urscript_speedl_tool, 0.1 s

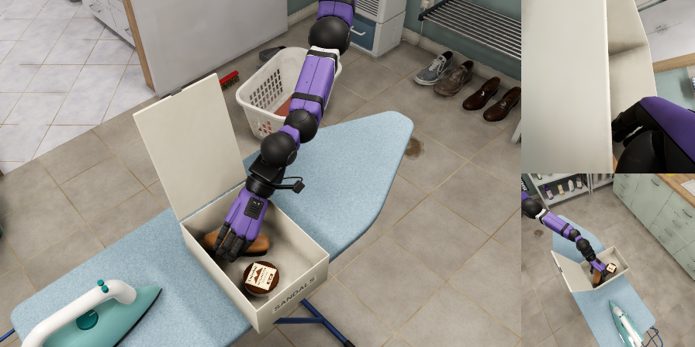R -107 885 596, -52 85 6, -12 -1 -99, 71, tips 15 3 122, 21 88 123, 4 89 123, -13 89 120, -27 87 105. Base. Camera 1805, -4 74 67, 100 5 0

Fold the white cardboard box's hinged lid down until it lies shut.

speedl(in_tool([-0.127, 0.007, -0.208, -0.06, -0.13, 0.03]), a=5)
rq_move(61)
set_thumb([0.000, 0.000, 0.000])
set_index([0.000, 0.000, 0.000])
set_middle([0.000, 0.000, 0.000])
set_ring([0.000, 0.000, 0.000])
set_little([0.000, 0.000, 0.000])
set_base([0.000, 0.000, 0.00])
